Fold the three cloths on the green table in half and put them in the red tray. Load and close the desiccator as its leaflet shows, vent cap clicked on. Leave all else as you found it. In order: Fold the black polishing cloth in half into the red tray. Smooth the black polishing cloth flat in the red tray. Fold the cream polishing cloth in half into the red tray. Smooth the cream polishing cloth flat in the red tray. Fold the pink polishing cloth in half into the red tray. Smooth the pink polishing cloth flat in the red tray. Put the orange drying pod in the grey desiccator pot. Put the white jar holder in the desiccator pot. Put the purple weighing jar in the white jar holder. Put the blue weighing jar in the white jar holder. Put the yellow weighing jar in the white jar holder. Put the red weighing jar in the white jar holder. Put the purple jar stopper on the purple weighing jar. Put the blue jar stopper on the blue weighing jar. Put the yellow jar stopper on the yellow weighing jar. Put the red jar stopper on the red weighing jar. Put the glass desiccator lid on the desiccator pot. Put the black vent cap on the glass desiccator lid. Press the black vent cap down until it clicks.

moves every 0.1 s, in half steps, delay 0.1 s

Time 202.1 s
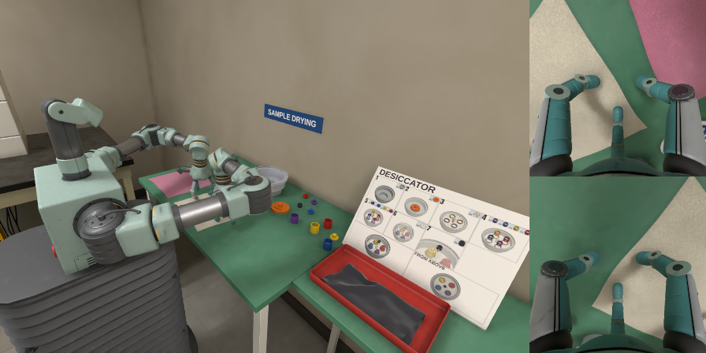C526 R468651463508599489439513578060t500462647i533519646m467519646e495592407 L431651512493599511440487579059t500538647i532481646m467481646e374593540

R501502497499502498500 Li501499500
Rm500500501
hold
Ri500500501 Li501499501
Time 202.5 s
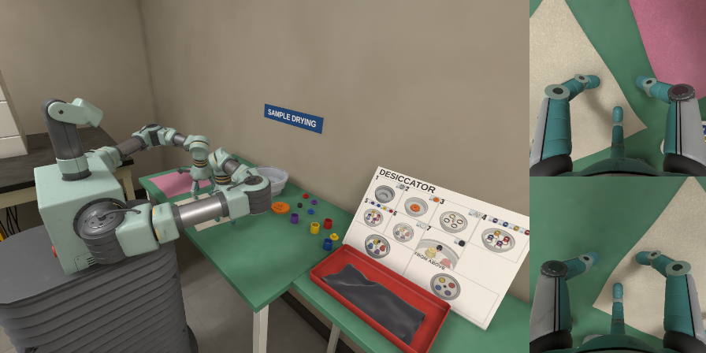C526 R468651463508599489440514579060t500462647i533519647m467519647e495592407 L431651512492599511440486579060t500538647i533481646m467481646e375593539

hold
Rt500504500i496498500m504497500 Lt500496500i498502501m503501501
R499504498t500512500i489494500m511493500 Lt500488500i490506500m510505500
R497504499t500512500 L500502496t500488500i490506500m510506500
R498502501t500512500i499500500m512493500 Lt500488500i489506500m511506500
Rt500509500i497499499m509495499 L500502496t500489500i489507500m511506500
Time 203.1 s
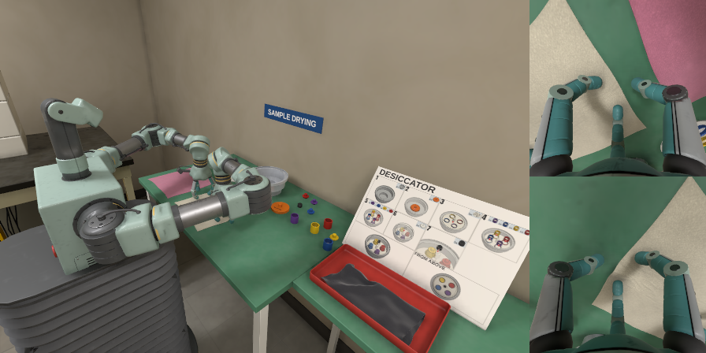C526 R468651463508599489440514579047t500471647i531518647m474515647e495592407 L431651512492599511440487579046t500528647i528484647m471484647e375593539

R501504502t500504499i491496498m506497498 L503502496t500495500i489507500m511506500
Rt500503500i495498499m504497499 Lt500495500i494504499m506503499
R499502503t500502499i496499499m503498499 L502502499t500499500i496502498
R499502503t500506498i492497498m507495497 L502502499t500495499i492504497m504502498
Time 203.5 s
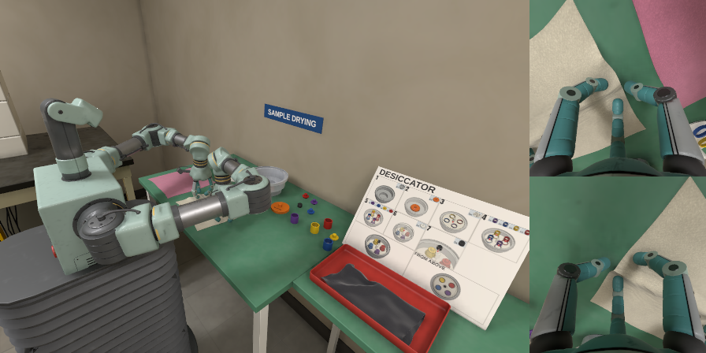C526 R467651463508599489440514579035t500479646i530516647m482511646e495592408 L432651511492599511440487579026t500520647i522488648m483490647e376593539

R499502503t500503500i493497500m503498500 L503502498t500492497i487506495m509505496
R497500502i490496501 Lt500489495i483509492m513507493
R498500501t500497501i498500500m498501501 L503500496m511506494
R498502501t500504499i493498498m505497498 Lt500495498i493505497m507504497
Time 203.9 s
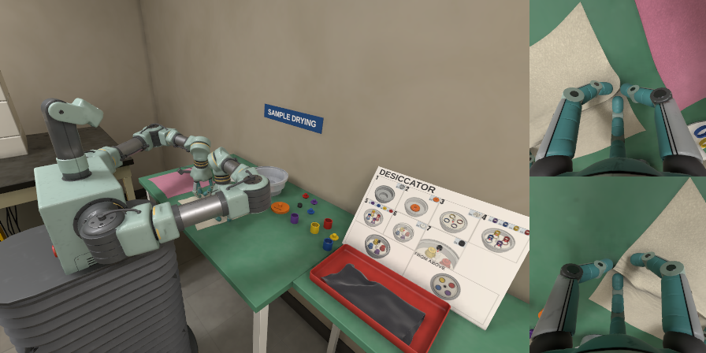C526 R467652464508599489440514579026t500483646i526513647m486508646e495592409 L432652511492599511440486579008t500511644i512493644m490494643e376593539

R499502503t500499500i497501499m499500500 L502500495t500498500i496502499m503501500
Rt500504499i492498498m504498498 L500502496t500499500i497501499m502500500
Rt500506497i488495496m508496496 L500502496t500500501i498500500m501500501
R498500501t500509496i486494495m511494494 L500502496t500501501i500500501m499499501
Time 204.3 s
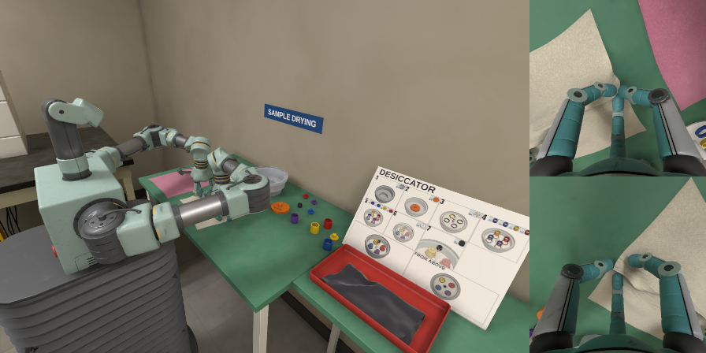C526 R467652465508599489440514579023t500483646i523511646m487507645e494592409 L433652510492599511440486579003t500509643i510495643m492496643e377593539

Lt500502502i501499502m498498502
R497500499t500505498i494497498m506496497 Li502499502m498498502
R497502499 Lt500502502m497498502
hold
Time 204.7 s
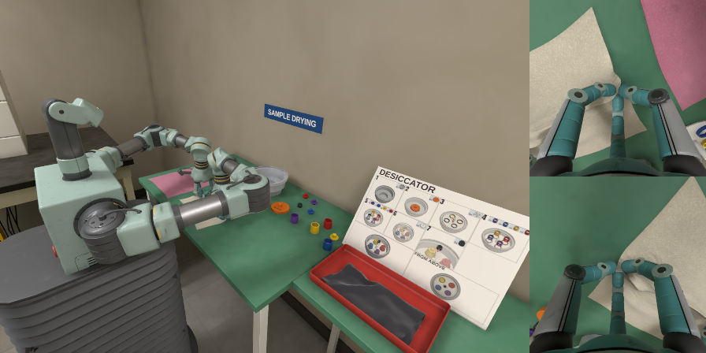C526 R467652465509599489440514579006t500489643i512507642m493504642e494592410 L433652510492599511440486579005t500510644i510494644m491495644e377593539

R499502498t500505498m506496497 Li503498502
Ri497499499m505497498
Rt500504499i498499500 Lt500502501
Rt500503499i499500500m504498499
Rt500502500i500501501m502498500 Lm497498502
Ri501501501m502499500
R498500497t500496501i505503502m496502502 Lt500508502i507496502m493495502
R498496497t500485502i511507503m485508503 L497498499t500517502i514492502m486491502
R500494496t500478501i515510503m478513503 L498494501t500522501i518489502m481488502
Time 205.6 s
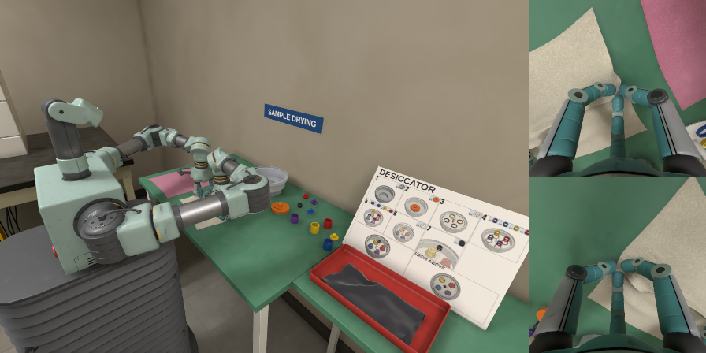C526 R467652465509599489440514579007t500489645i513507643m493504643e494593410 L433652510492599511440486579007t500511646i511494645m490495644e377593539

R500490496t500481501i516510503m479513502 L498490501t500517500i518489502m481489502
R499488494i514509502m482511501 L499490503i516491502m483490502
R496488493i511507501m487508501 L501490502i512493501m487493501
R496490493t500499500i505503501m496502501 L502490503i505497501
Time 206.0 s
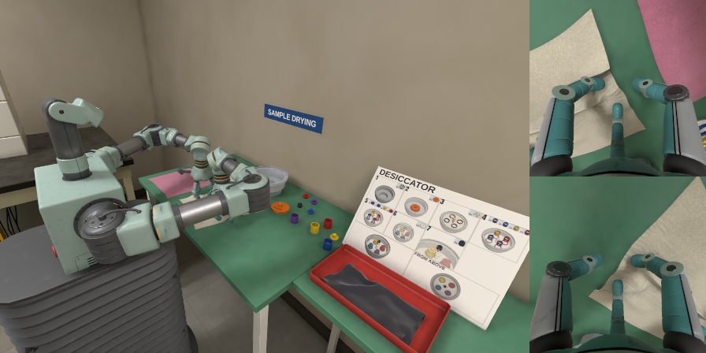C526 R467651465509599489440514579050t500467647i528516646m472517646e494592409 L433651510492599511440486579049t500533647i528484646m472484646e377593539

R495492491i499499500m502499500 L503492505i499500500m499500500
R497492490i497498500m504497500 L503492505i496502500m504502500
R497492490500498500500 L504494507498500501500m505503500
R495494491m502499500 L503494505
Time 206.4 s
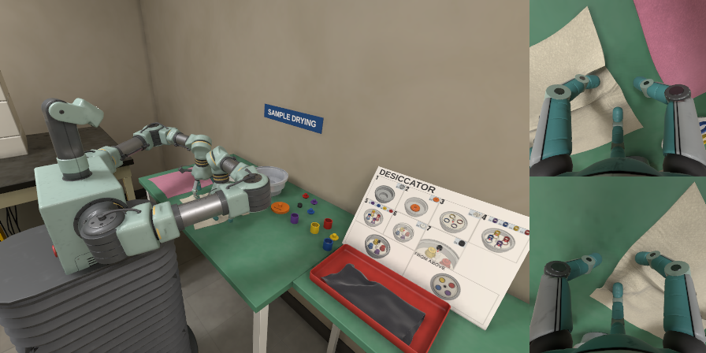C526 R466650464509599489440514579055t500466647i531518647m469518646e495591408 L433650512492599511440486579057t500534647i532481647m467481647e377592539

R495494491 L503494505
R495496491 L502494503
R496494493 L502494503
hold
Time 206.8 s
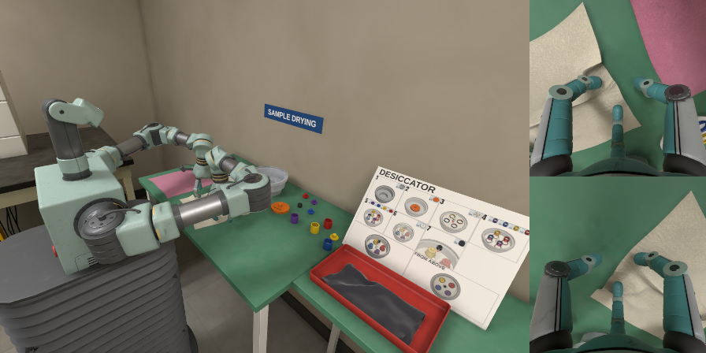C526 R466649462509599489439514578053t500466647i530517647m470517646e495591408 L434650513491599510440487579052t500534647i530483647m470483647e377591538

hold
hold
R500498500 L498498497
R500498504501500502500 L496498493502502499500
R502498508501498502500 L496496489
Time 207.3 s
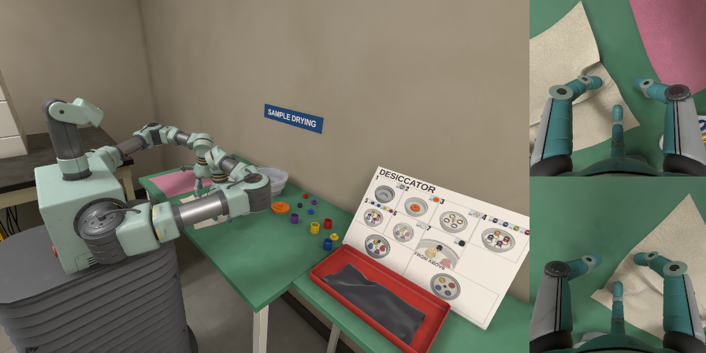C526 R466649462509599489439514578053t500466647i530517647m470517646e495590408 L434650513491599510440487579052t500534647i530483647m470483647e377591538

R501500511 L495496487503504498500
R502502508 L496500489
R501506506 L497504490502504499500
R499506503 L499506494
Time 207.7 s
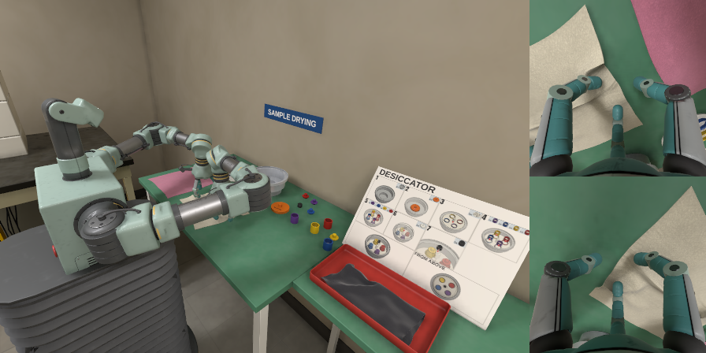C526 R466649464508599489438513578053t500466647i530517647m470517646e495591408 L434649511492599512441486580052t500534647i530483647m470483647e377591538

R500506500 L500504496
R499502498 L498502497
hold
hold
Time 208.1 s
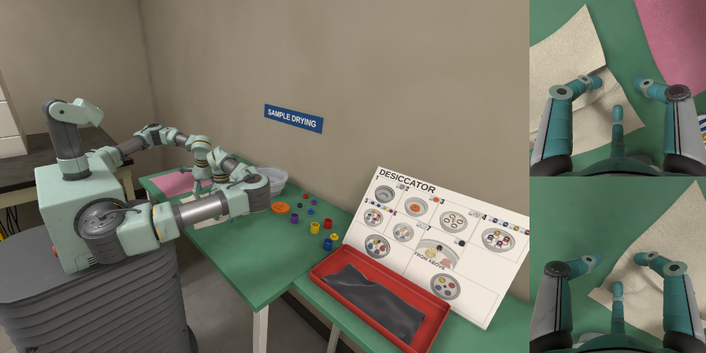C526 R466651464508599489438514578053t500466647i530517647m470517646e494592409 L434651511493599512442486580052t500534647i530483647m470483647e377592538

hold
hold
R499500498 L499500498
R499502498 L499502498
R499504498 L497504499
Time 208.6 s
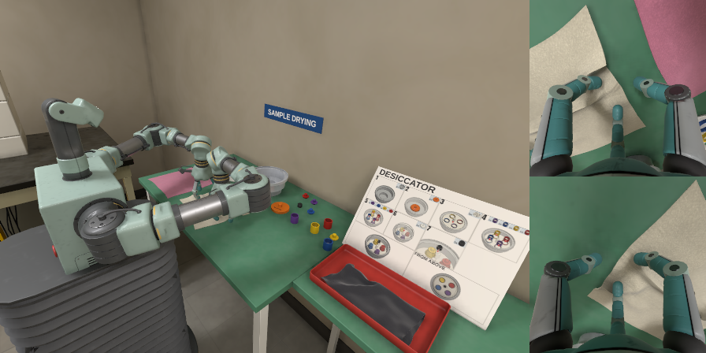C526 R466651464508599489438513578053t500466647i530517647m470517646e495592409 L434651511493599512442486580052t500534647i530483647m470483647e377592538

R499504498 L497504499
R501504497
hold
Li501501500
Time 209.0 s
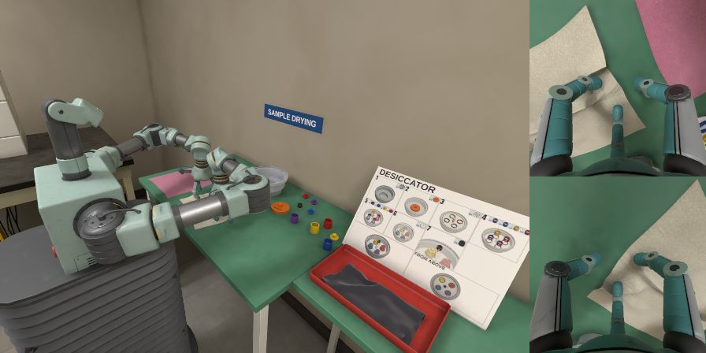C526 R466651464508599489438513578053t500466647i530517646m470517646e495592409 L433651511493599512442486580052t500534647i529483646m470483647e377592539

L500504500
Ri499499500
hold
Ri499499501
L498502501
hold
Li500501501
Rm501499501
Rt500504500i496497500m503498500 Lt500495500i498502501m503502500
R503504501t500512500i489494500m510494500 L503502501t500488500i490506500m510506500
R504504503t500512500m511494500 L505502502t500488500m510506500
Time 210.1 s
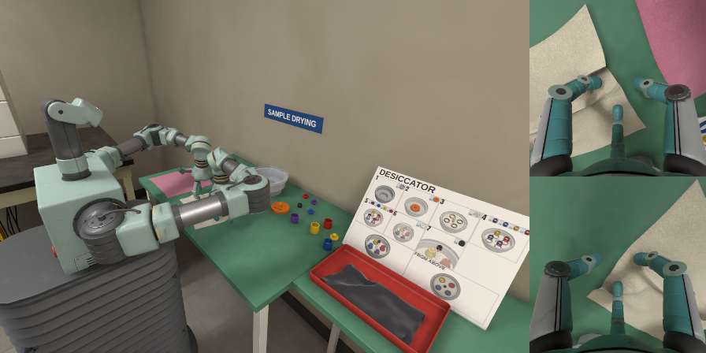C526 R466651464507599489438513578052t500466647i530517647m471517647e495592409 L434651511493599512442486580051t500533647i529483646m471483646e377593539

R506504506t500512500i499500500m511494500 L508504502t500489500i501500500m510506500
R508504507t500502499i493497498m503498499 L508502502i504497500m505503500
R509504509t500505498i486494496m507496497 L510502501i505496500m505503500
R508504509t500501500i495500499m502499500 L510502501t500498499i495501500m502502499
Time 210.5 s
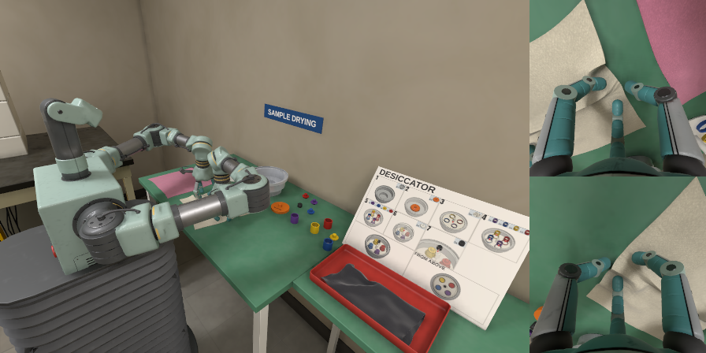C526 R466651465507599489438513578034t500480646i530515647m482511647e494592409 L435652511493599512442486580031t500520647i526487646m481489647e378593538

R507502508t500505499i493498498m506496498 L510502501t500495498i489504498m505504497
R504500507t500508498i492497497m509495496 L510502501t500492496i483506496m509506495
R504500507t500500501i494499501m500500501 L510502501t500491495i483506494m511506494
R504502507t500499501i499501501m499501501 L507498501t500492497i489505496m509505496
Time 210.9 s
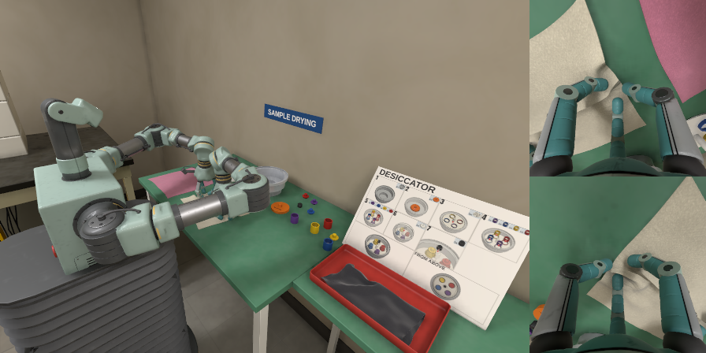C526 R468652467508599489438513578021t500484645i522511645m487507644e494592410 L436652512492599512442486580018t500514645i520490645m487492644e379593538

R503500505t500502499i496499499m503498499 L507498501t500507503i503497503m494496504
R504502507t500509496i489496495m511494494 L507500501i504497505m491495506
Rt500510496i488496495m512493494 Lt500504502i503498502m496498503
R501502502 L502504499t500495498i496502498m505503498
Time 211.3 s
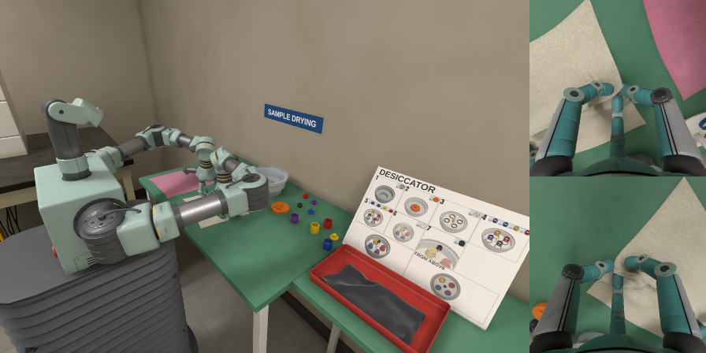C526 R469652468508599489438513578012t500487644i517508644m491505643e494592411 L438652512493599512442486580013t500515645i514492644m489493644e380593537

Rt500504499i495499499m506496498 Lt500493497i494502497m506504497
R501502497t500502499i498501500m503497499 Lt500496499i496501499m504503498
Rt500501500i500502501m501498500 Lt500499500i499500500m501501500
R499502498t500500501i502503502m500499501 Lt500500501i501499501m499499501
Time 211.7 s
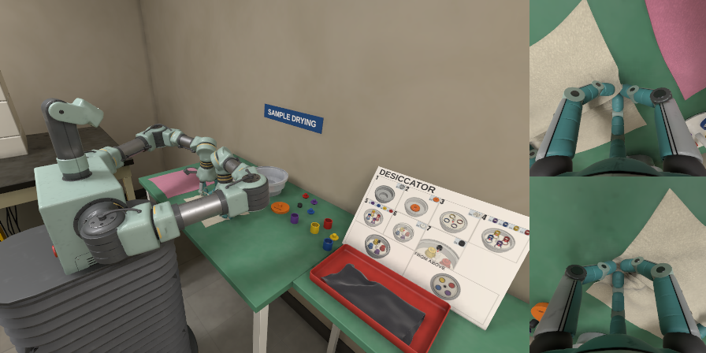C526 R469653469508599489438513578007t500489644i513505643m493505643e493593411 L439653512493599512442486580007t500512644i512494643m492496643e380593537

Rt500499501i503504502m498500501 Lt500501501i502498502m498498502
Rm498500502 Lt500502501i503498502m497498502
Ri503504502
Ri504504503m497501503 Lt500505500i497501500m505503497
Rt500499501 Lt500505500i494503498m507503496
Ri504504503 Lt500506500
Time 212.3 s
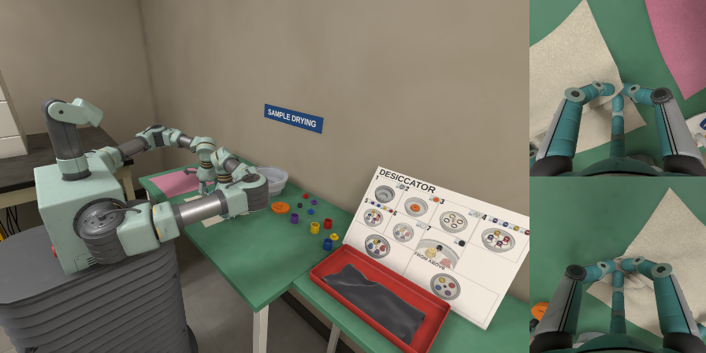C526 R469653469508599489438513578009t500487646i514506644m493505644e493593411 L438653512493599512442486580009t500515645i512494643m493496643e380593537

Rm496501502 Lt500507501i494503497m507503496
Rt500501500 Lt500507501i494502497m507503496
Lt500507501i494502497
Lm507503496
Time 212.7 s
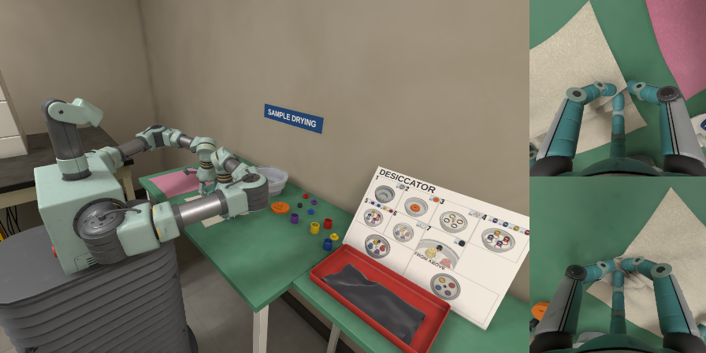C526 R469653469508599489438513578009t500487646i514506644m493505644e493592411 L438653512493599512442486580011t500523646i511496642m495499641e380593537

hold
Li494501498m507502496
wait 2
Rt500496499i493498497m506495496
hold
Rt500496499
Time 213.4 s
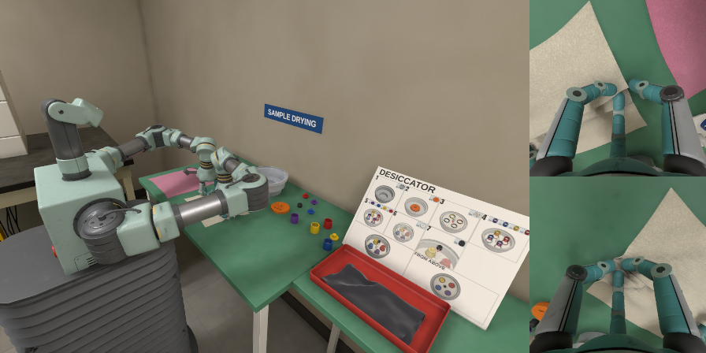C526 R469653469508599489438513578009t500487646i514506644m493505644e493592411 L438653512493599512442486580013t500527647i511496642m496499641e380593537

Rt500494500i494499498m506496496
Rt500494501i494499498m507497496
Rt500493501
Rt500494501i494499498m507497496
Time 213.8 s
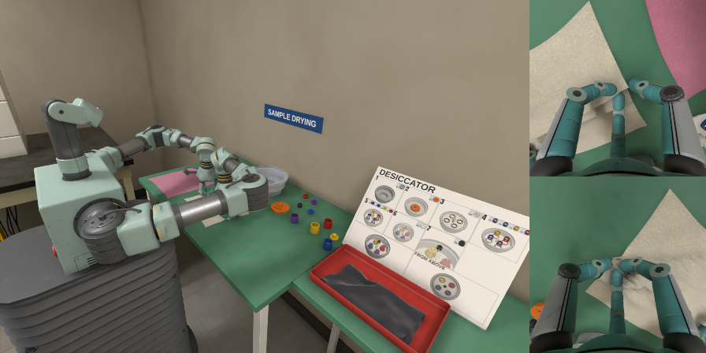C526 R469653469508599489438513578010t500480646i512504643m494502643e493593411 L438653512493599512442486580013t500527647i511496642m496499641e380593537

hold
hold
Rt500499500i494499498
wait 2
R500498496 L500496500
R500496496i494499498 L500494500
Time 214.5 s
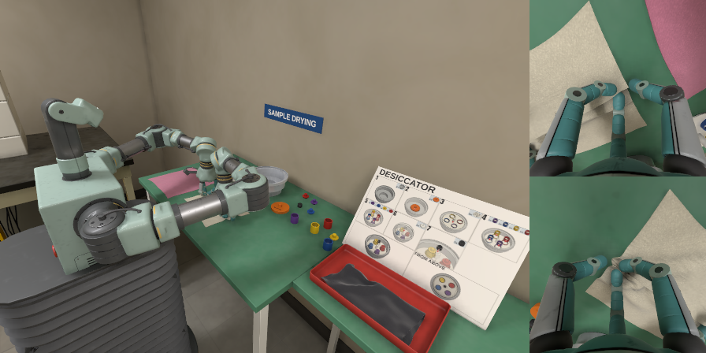C526 R469653469508599489438513578014t500474647i512504643m494502643e493593411 L438653512493599512442486580013t500527647i511496642m496499641e380593537

R501492497 L500490500
R501488497i494499498 L499486498
R499482498i494499498 L498480497
R498476497i494499498 L498476497i493501497
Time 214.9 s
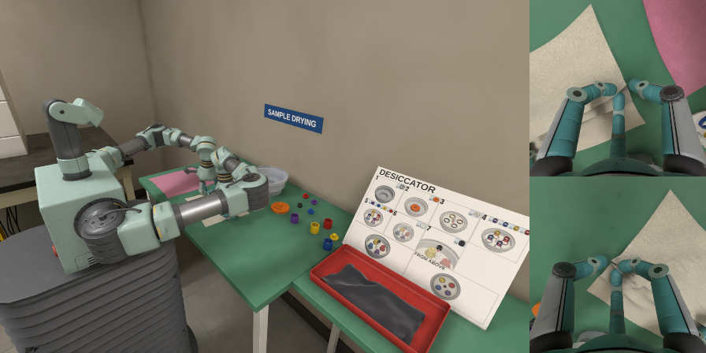C526 R469652469508599489438513578013t500474647i511503642m494501643e493592411 L439652513493599512442486580013t500527647i511496643m496499641e380592537

R498474497i493499498 L498474497
R499472498i493499497 L499474498
R499474498 L499474498
R499472498i493499497 L496474497
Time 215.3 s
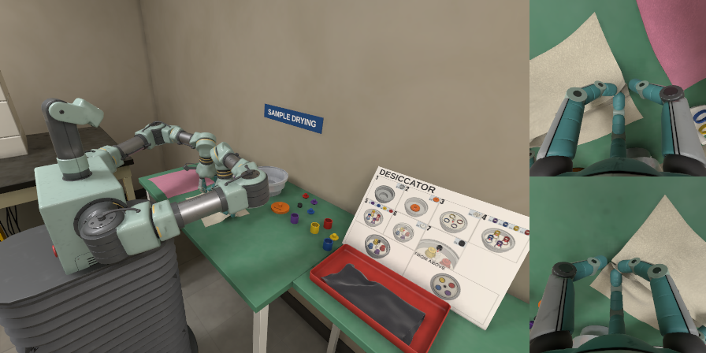C526 R469648469508599489438513578013t500474647i510503642m494501643e493589411 L439648512493599512442486580012t500527647i511496642m496500641e380590537

R499470498 L495470496
R499464498500498500500 L494464494500498500500
R496460497 L494458494500496500500
R495456496500498500500 L493454492500494500500
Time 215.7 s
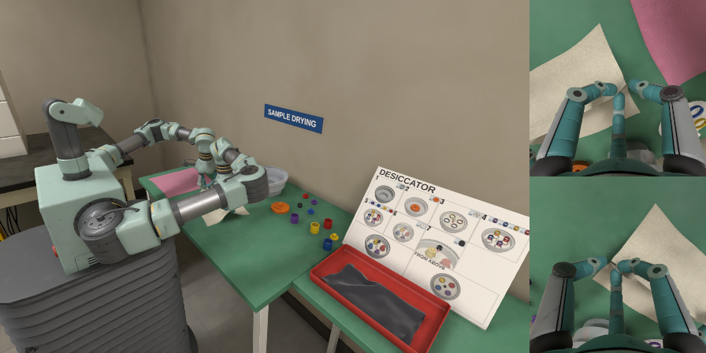C526 R469642469508599489438513577013t500474647i510503642m494501643e493586411 L438642512493599512441486580012t500527647i511496642m495500641e380586536

R495452496500498500500 L492452493500494500500
R495450496500496500500 L491452491500494500500
R496450497 L491452491
R495452496 L491452491500496500500
